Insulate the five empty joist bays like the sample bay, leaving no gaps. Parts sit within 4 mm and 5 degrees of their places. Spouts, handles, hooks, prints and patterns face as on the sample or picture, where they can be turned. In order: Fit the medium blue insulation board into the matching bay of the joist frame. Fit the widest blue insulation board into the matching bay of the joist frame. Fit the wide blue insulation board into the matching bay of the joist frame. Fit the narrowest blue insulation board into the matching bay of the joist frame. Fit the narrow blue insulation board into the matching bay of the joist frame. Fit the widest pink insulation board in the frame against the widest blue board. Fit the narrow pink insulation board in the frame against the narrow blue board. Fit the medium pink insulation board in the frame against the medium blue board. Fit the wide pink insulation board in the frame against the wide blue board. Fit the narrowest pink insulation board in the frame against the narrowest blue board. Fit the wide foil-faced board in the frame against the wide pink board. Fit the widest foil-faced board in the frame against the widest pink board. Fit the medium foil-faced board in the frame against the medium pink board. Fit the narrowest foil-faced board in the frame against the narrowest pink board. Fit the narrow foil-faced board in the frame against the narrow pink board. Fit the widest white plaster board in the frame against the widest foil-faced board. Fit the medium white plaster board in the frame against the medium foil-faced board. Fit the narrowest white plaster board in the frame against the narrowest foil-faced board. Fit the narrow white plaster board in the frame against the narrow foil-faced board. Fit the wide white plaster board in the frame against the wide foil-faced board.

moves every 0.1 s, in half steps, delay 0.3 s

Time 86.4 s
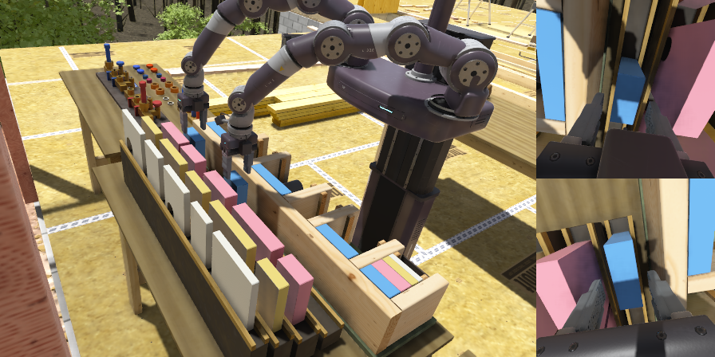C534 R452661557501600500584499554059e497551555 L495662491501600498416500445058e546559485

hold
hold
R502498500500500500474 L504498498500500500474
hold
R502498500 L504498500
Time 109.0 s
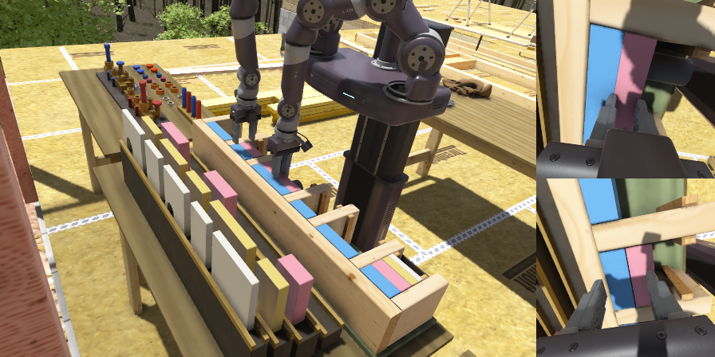C534 R493662552499600499584501554058e494536551 L528669513500600500584500555042e537544511

R397462485e478484507 L431460426e493486462
R397462487e484494505 L431460428e490482443
R397462487e476500504 L429458429e492490470
R399464487 L433460428e491494451
R403468488 L429460429e489496453
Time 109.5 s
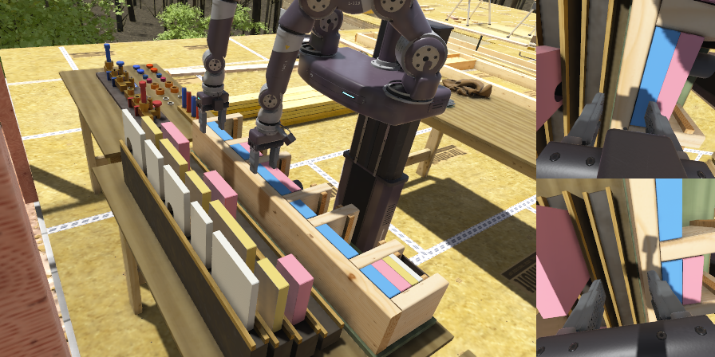C534 R466652548500600499584500554058e489529554 L512657497500600500584500554058e536534498

R411472488502500500500 L431464428
R435480490 L435468434
R461486493 L444472442
R486492497 L461480457
L478486473
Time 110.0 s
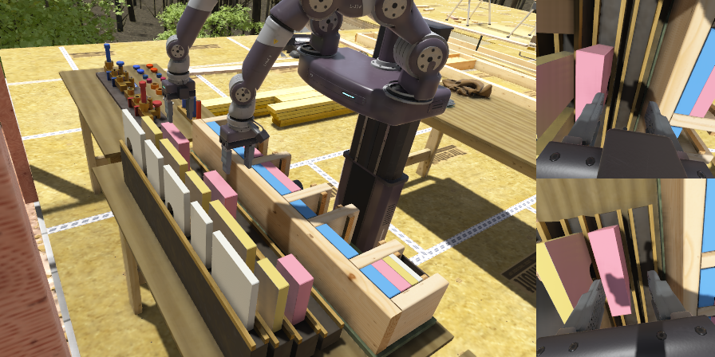C534 R440644545501600500584499554058e483531555 L494648479501600500584499554058e533532485

L491494489
L498496496
R502498500
hold
R502502498 L502504500
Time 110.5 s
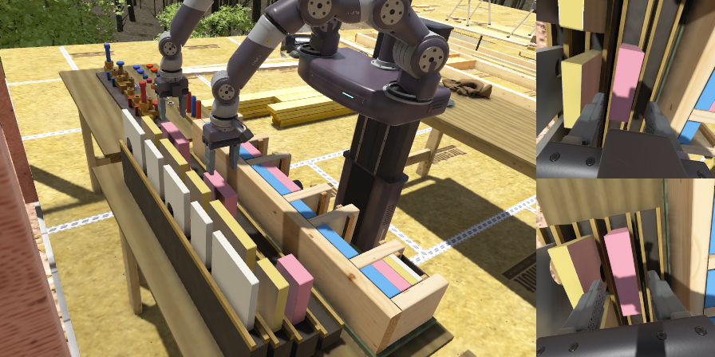C534 R437643545500600500584500554058e481533555 L486644471501600500584499554058e531535480

R504524494500502502500 L500528502
R505550488 L496554502500498502500
R505564490 L496566500
R502558496 L500560500
R502538500 L504538500
R504516502 L504516500
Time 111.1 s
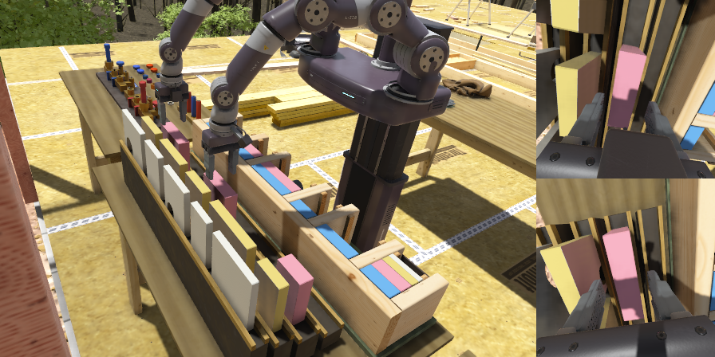C534 R437649544500600500584500554058e480537554 L485650471500600500584500555058e530540480

R506502502 L504504500
hold
hold
R502498498500500500474 L502498500500500500474
hold
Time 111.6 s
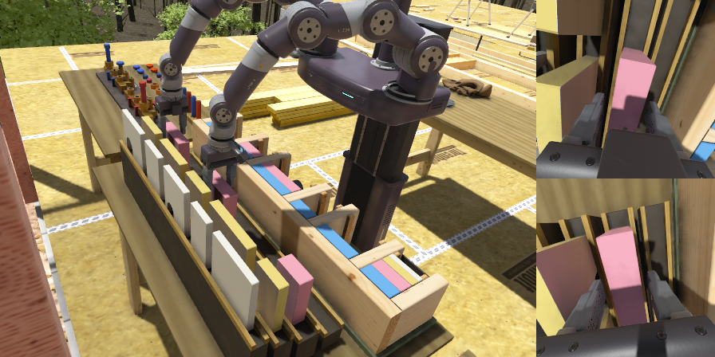C534 R437658543500600500584500554058e479545553 L484659471500600500584500555058e528548479

R502498500
hold
R504496500 L504496500
R504480500500500500494 L504482500500500500494
R506462502 L506466498
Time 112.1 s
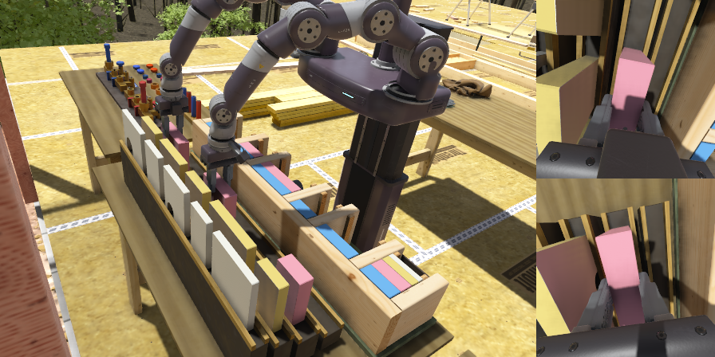C534 R437658543500600500584500554036e479545553 L484659471500600500584500555036e528548479

R517442515 L518448495
R532432532 L535438490
R550432553 L563442484
R565442570 L587456478
R569448578 L600464473
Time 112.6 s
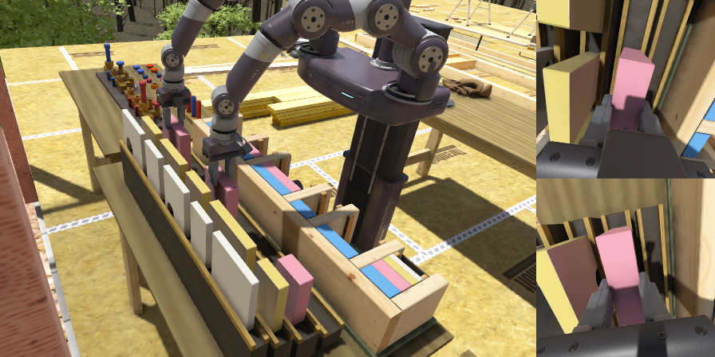C534 R438649545499600500584500553036e480538554 L486652470500600500584500555036e530542479

R571452579 L602466473
R574466581 L602466471
R576482585 L600468471
R578494587 L602474471498500498500
R578498585 L604482471
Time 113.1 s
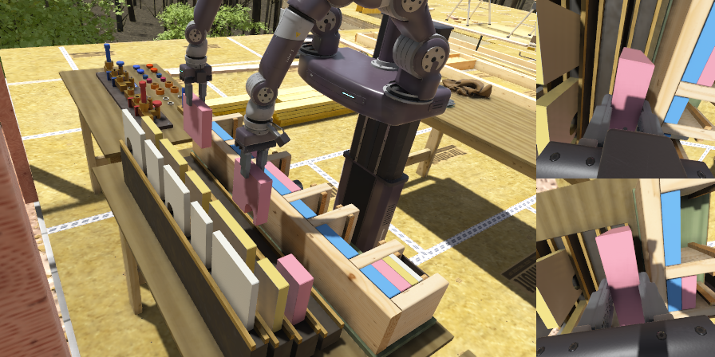C534 R454636564499600500584501553036e489519565 L509641465499600500583501555036e540523475

R574498581 L606492471
R567498574 L608498471
R550500555 L608500471
R532500534 L608500469
R517498517 L606500469
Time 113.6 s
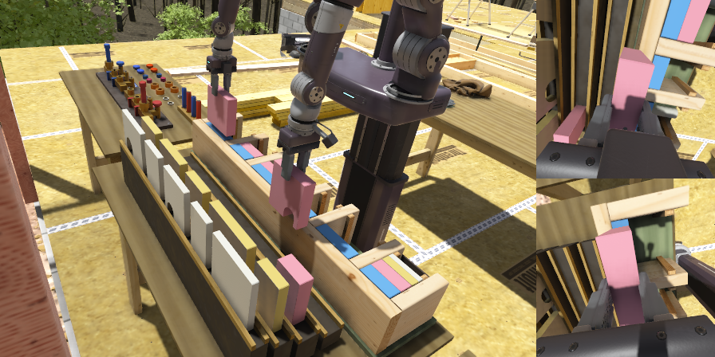C534 R473634586499600500584501553036e497512580 L535636458499600500584501555036e553513469

L606500471500500498500
L600498473
L588498474
L565496480
L541496487
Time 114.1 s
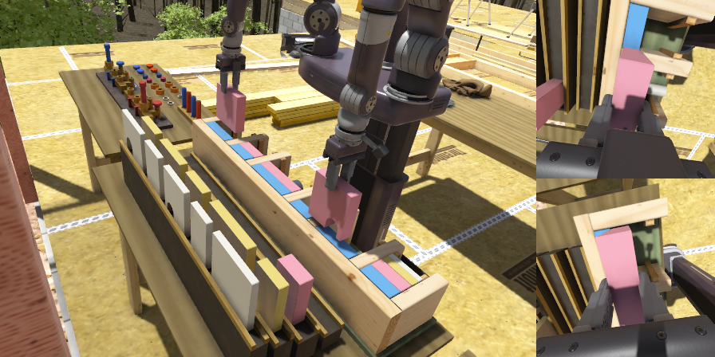C534 R479635592500600500584500554036e500511586 L560636452500600500584501555036e566509458

L520496493
hold
hold
hold
hold
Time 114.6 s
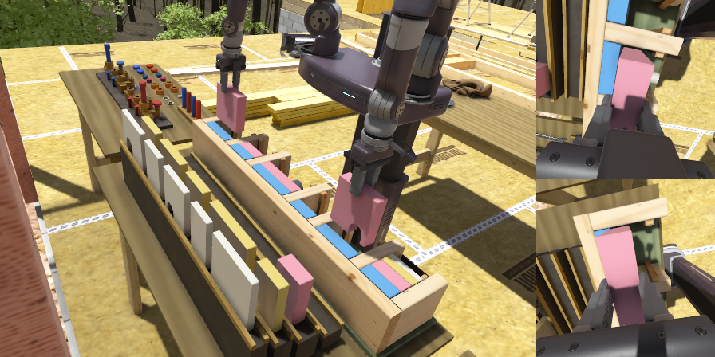C534 R479635592500600500584500554036e500511586 L574636448500600500584500555036e578509454

hold
hold
L502500500
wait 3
R502510502 L502508500500500498500
R502520504 L500518502
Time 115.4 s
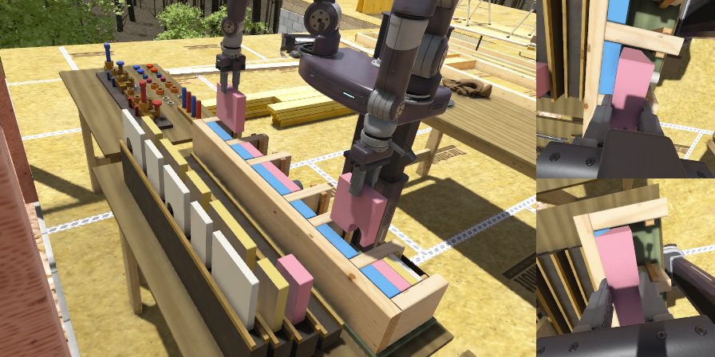C534 R479635592500600500584500554036e500511586 L574636448500600500584500555036e578509455

R502524504500500502500 L500522502
R502524502 L500522502502500500500
R502524500 L502524500
R502526498 L502528498
R500536496 L500538498
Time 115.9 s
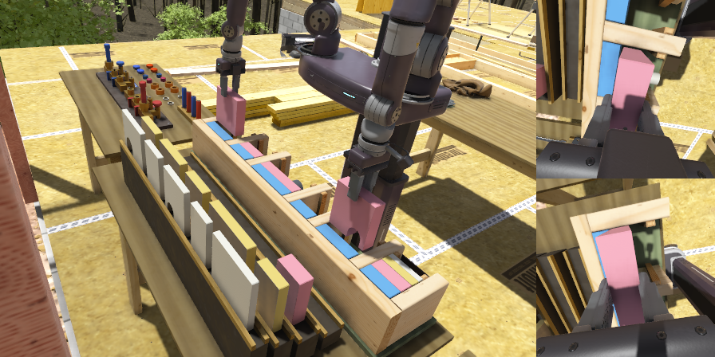C534 R479639593499600500584500554036e498514587 L574640448501600500584499555036e579513457

R498550496 L498550498498500500500
R498562498 L496558496
R498566498 L496562496
R498566498e461560511 L498564496498500502500
R498564496500500502500 L500564496
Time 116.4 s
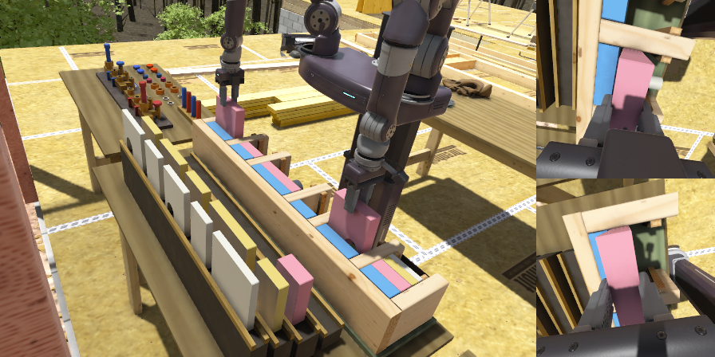C534 R478649592499600500584500554036e494522588 L573650448501600501584498555036e577522454

R500560498 L500560498
R502552500 L502552498
R504538500 L502536500
R502524500500500502512 L502522500500500500512
R502512500 L502510498
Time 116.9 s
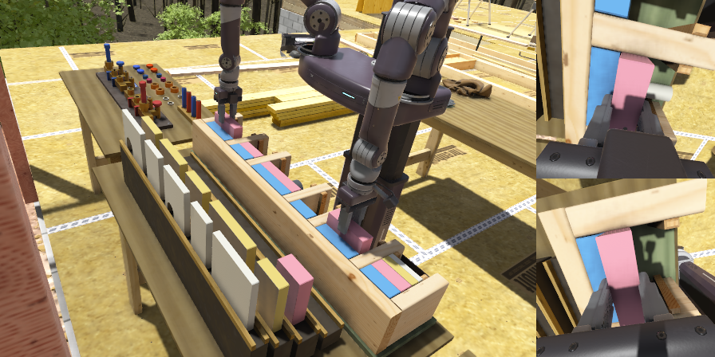C534 R478666592499600500585501553036e486538590 L573667447501600501584499555036e577539453

hold
hold
R502492498 L502496500
R507474491 L502476500498500500500
R513456485 L504456500
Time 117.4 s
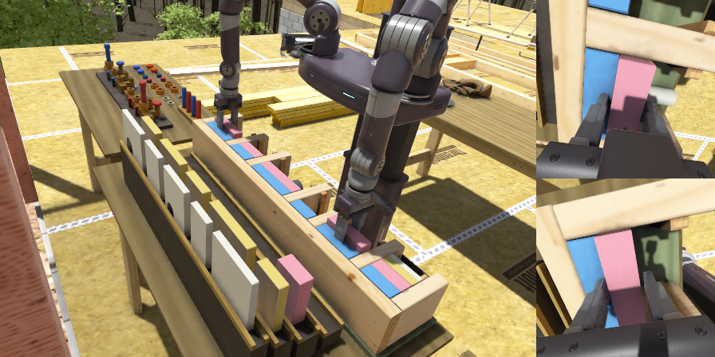C534 R478671592498600500585501553048e484544590 L573671447501600501584499555048e577545453

R511462489 L504462502
R508482497 L506482502
hold
R500498500
R500498500
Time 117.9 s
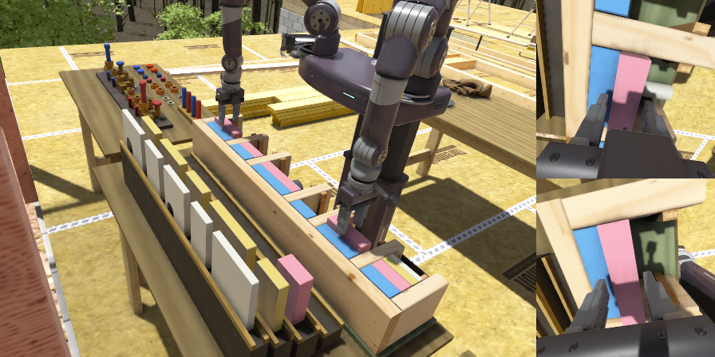C534 R479664590498600500584501553048e486538588 L573665447501600500584500555048e578539456

R502498500500500500465 L502498502500500500464
hold
hold
L502500500
hold
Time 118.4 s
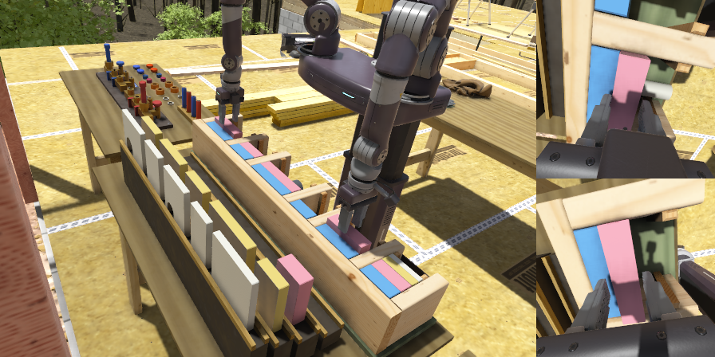C534 R479664590498600500585501553030e486537588 L573665447501600500584499555024e578538456

hold
hold
hold
hold
R502502500 L502504500
R502510500 L502512500
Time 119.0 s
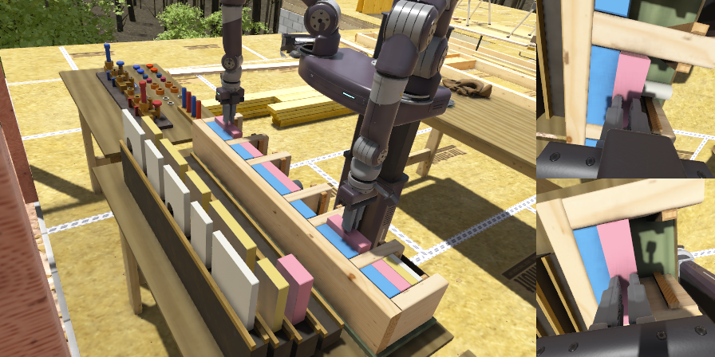C534 R479664590498600500585501553013e486537588 L573665447501600500584499555012e578538456

R502518500 L502518500
R502520500 L502520500
R502518500 L502520500
R502520500 L500520500
R502518500 L500518500500500500500
R502514500 L500514498
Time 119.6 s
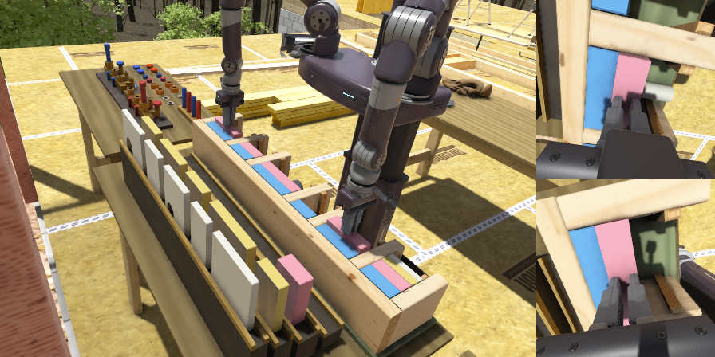C534 R479667590499600500585501553013e485540588 L573668447501600500584499555012e578542456

R502510500 L502508500
R502506500 L502508500500500500500
R500496498 L502500500
R500480496 L500484498
R500474496 L498476496
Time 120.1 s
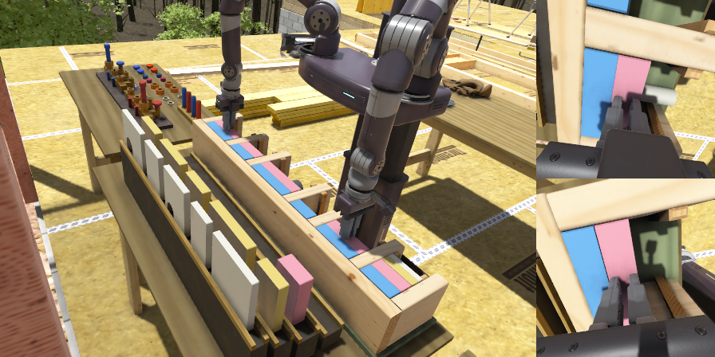C534 R479671590499600500585501553013e484544589 L573672447501600500584499555012e577545454

hold
hold
R502498500
L502498498
hold
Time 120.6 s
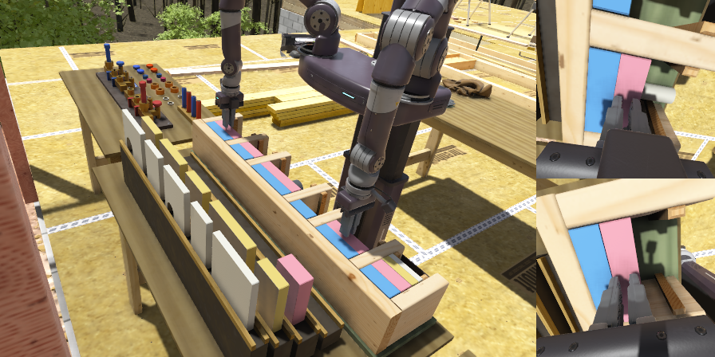C534 R479668589498600500585501553013e485541588 L573669447501600500584499555012e577542454

hold
hold
R502498500500500500532 L502498498498500500540
R495482478 L487482483498500500540
R483460451 L469460462500500500525
R473454426 L454454439
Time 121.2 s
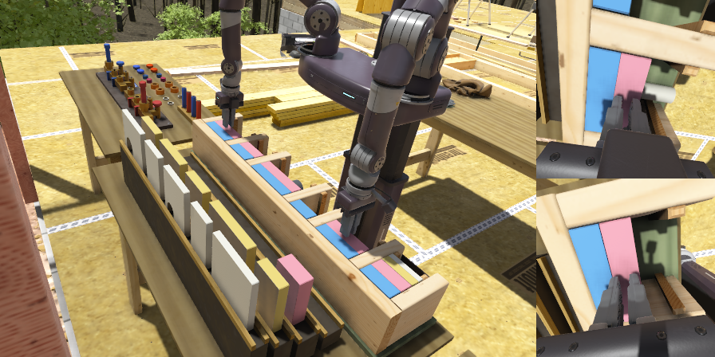C534 R479668589498600500585501553013e485541588 L573669447501600501584499555012e577542454

R468460410 L443460424
R465464402 L437462420
R463464402 L437460422
R464464404500500498500 L439460424
R464464404 L439460424
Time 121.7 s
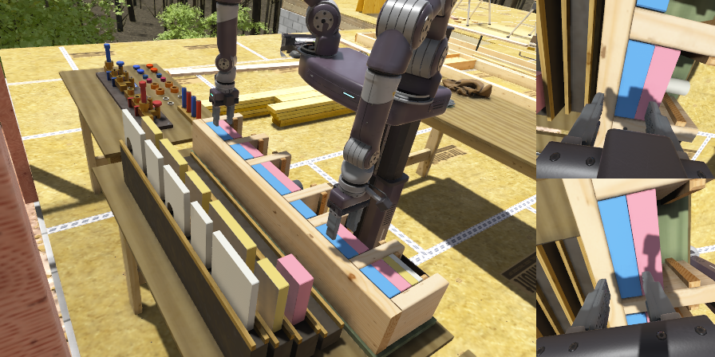C534 R474660575498600500585501553045e484534575 L564661435501600500584499555058e571535447

R465466402 L437462422500500502500
R463466402 L437464420
R463466402 L439468424
R463466402 L445472434
R463464402 L459478451500502500500
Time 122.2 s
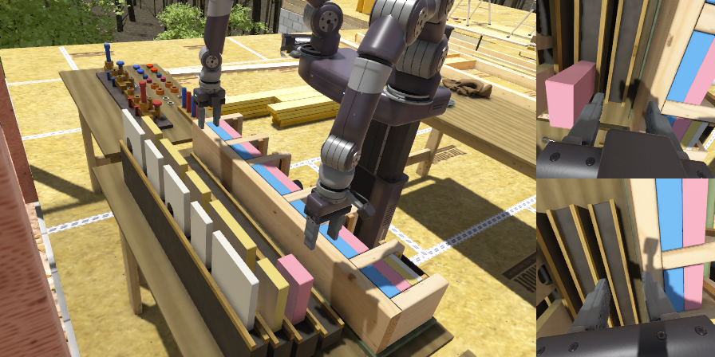C534 R465652552499600501585500553045e486528555 L549652416501600500584499555058e566532442

R464464404 L474484468
R464466404 L489490485500500502500
R466468404
R466470410
R468472418
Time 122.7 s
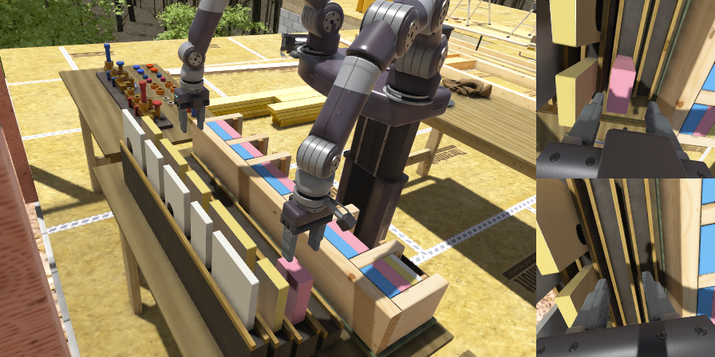C534 R454642524499600501585500553045e489527541 L534645398502600501584498554058e562537437

R476478437
R485486461
R493492482
hold
hold
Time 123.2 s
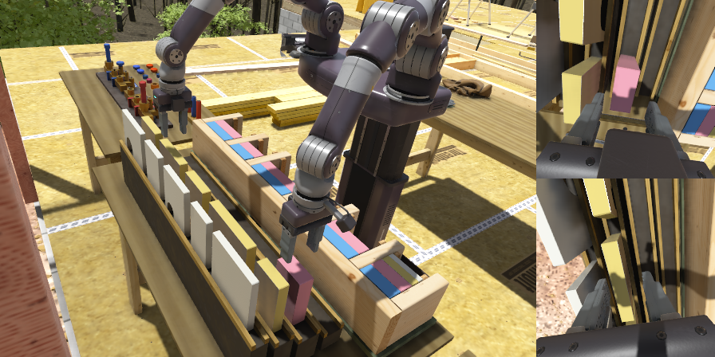C534 R446635501500600501585500553045e490532530 L534644397501600501584499554058e562537437

hold
hold
hold
L500498502
R498498504 L498498504
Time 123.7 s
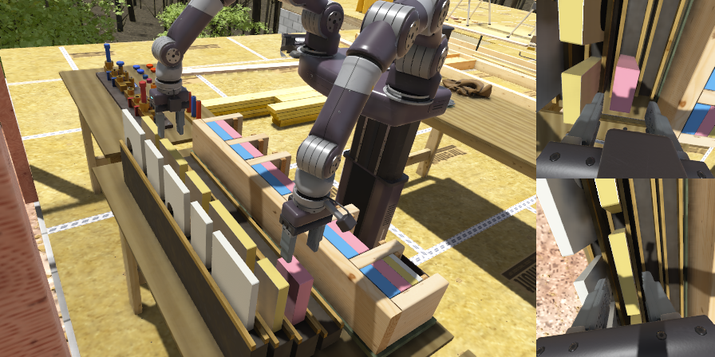C534 R445634499499600500585501553045e490533529 L534644398501600501584499554058e562537437

Le485478485
L500496504
hold
hold
R506526496500500498500 L500528502
R507554491502498498500 L500556500500498500500
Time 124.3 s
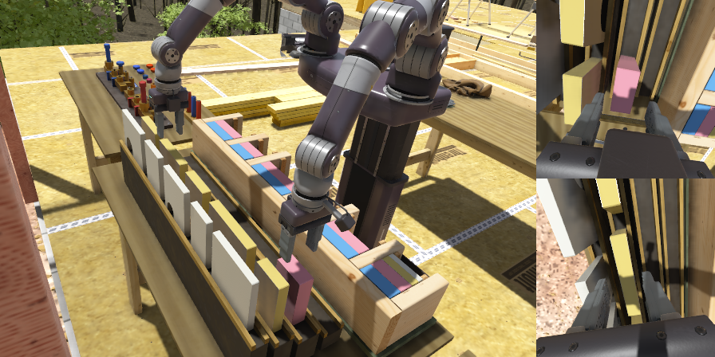C534 R444634499499600500585501553045e490533530 L533644398501600501584499554058e562537437

R508568493 L500568500
R504560498 L500558498
R502538502 L500538502498500500500
R502516504 L502516504
R502502504
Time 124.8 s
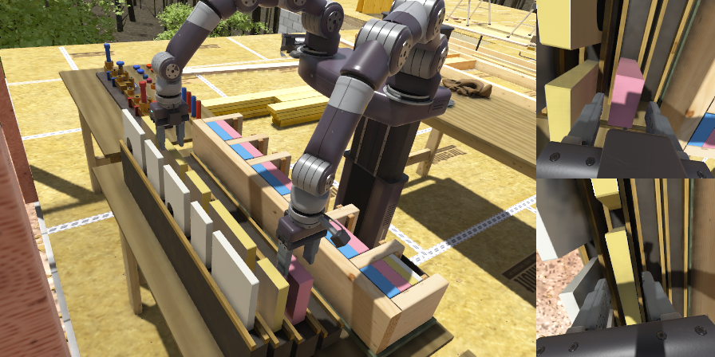C534 R445645497501600501584499554045e489541527 L533655398501600502583498555058e560544435

hold
L500498502
R500500502500500500474 L500498500500500500474
L500498502
hold
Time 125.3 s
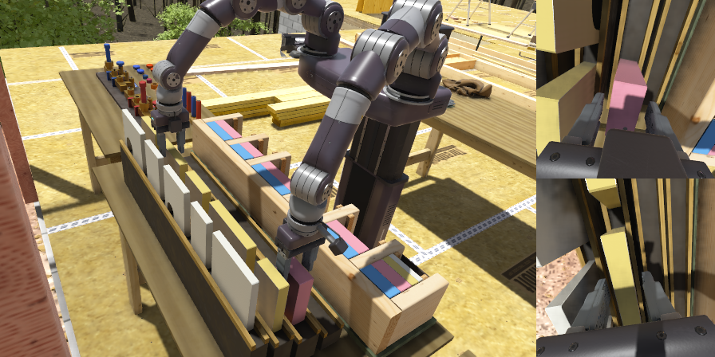C534 R445649497500600501584499554045e488545527 L533659398501600501584499555058e560549435

hold
R502488502 L502490502
R502472502500500500494 L502474502500500500494
R511454507 L503456512
R525440518 L508440528
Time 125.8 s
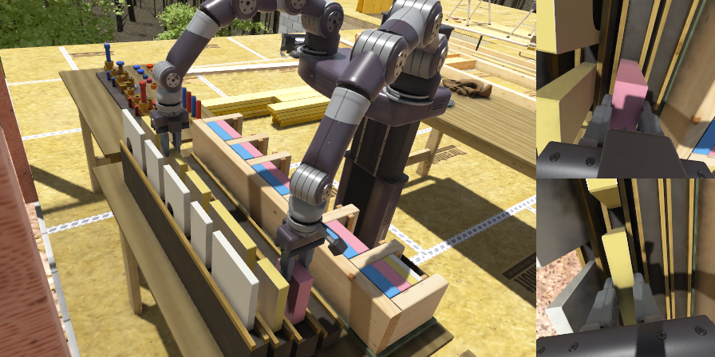C534 R445649497500600501584499554024e488545527 L533659398501600501584499555036e560549435

R547444537 L515436551
R568464558 L523444579500500500500
R581482575 L527456596
R582490583 L527462602
R576492589500500498500 L527464604
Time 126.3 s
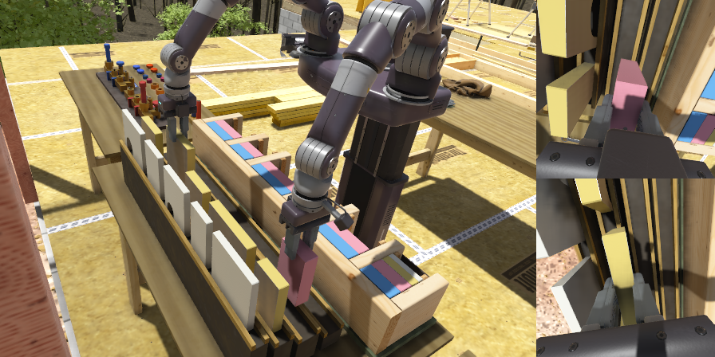C534 R450638500500600501584500554023e491532529 L534648402501600500584499555035e561537439

R568492594 L527464604
R563492598 L527472604
R557492602 L529484606
R551494607 L531494608
R545498607 L531498608
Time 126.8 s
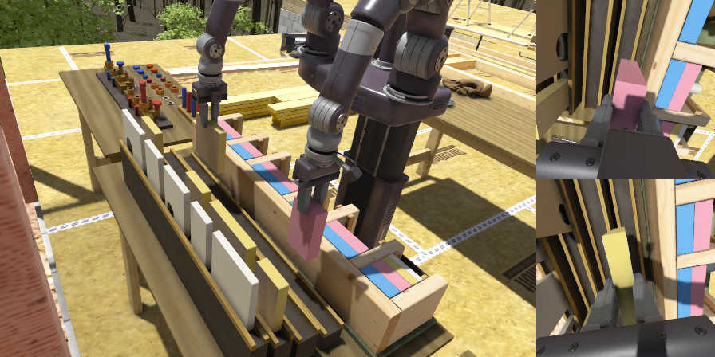C534 R471635524500600500584500554023e498517539 L541637431500600500583500555035e565520454

R537500610 L529500608
R529500610 L529500610
R526498613 L529500606
R522498613 L527498598
R516498613 L521498579e505494548
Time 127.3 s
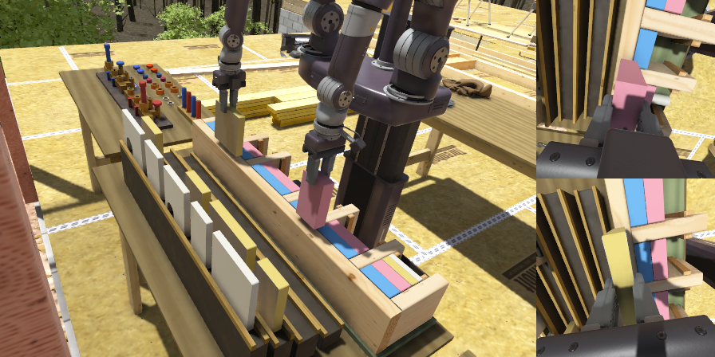C534 R482634551500600500584500554023e500510555 L549636458501600500584500555035e566512468

R512500613 L518500555e508498536
R507498610 L510500531
R501498602
R500498584
R500500560
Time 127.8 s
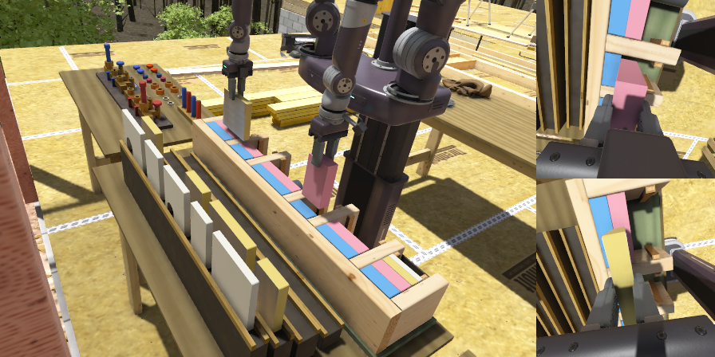C534 R486635581500600500584500554023e499509576 L554635478501600500584499555035e567510482

R498498534
R501498514 L504500498
hold
hold
hold
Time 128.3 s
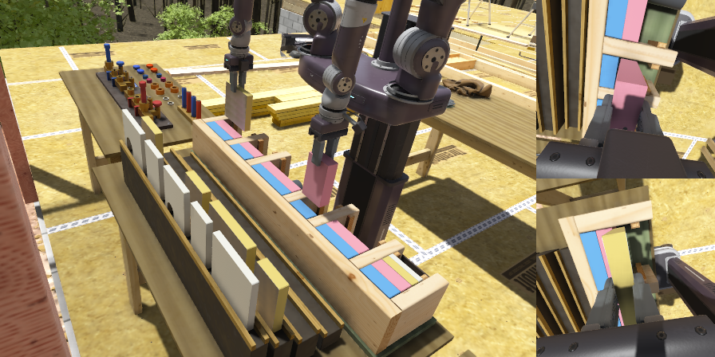C534 R486635597500600500584499554023e500510591 L554635479501600500584499555035e567510483

hold
hold
R502498496 L504500498
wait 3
R502510500500500502500 L502510498
R502520500498500504500 L502520498500502500500
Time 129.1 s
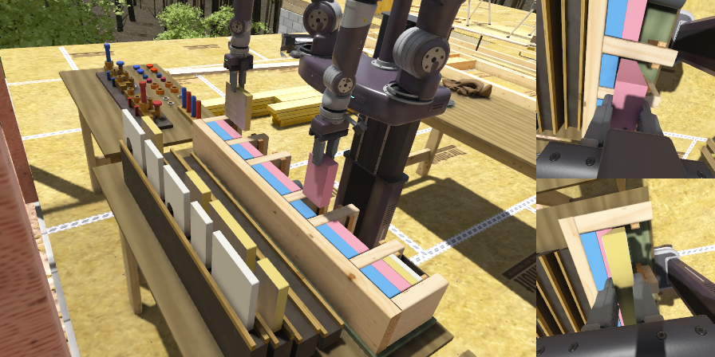C534 R486635597501600501584499554023e500510591 L554636479501600500584499555035e567510482

R502524500 L502524498
R502522500500500502500 L500522498
R504524500 L502524498
R504526500 L504528498e473524492
R502536498 L502538496498500502500
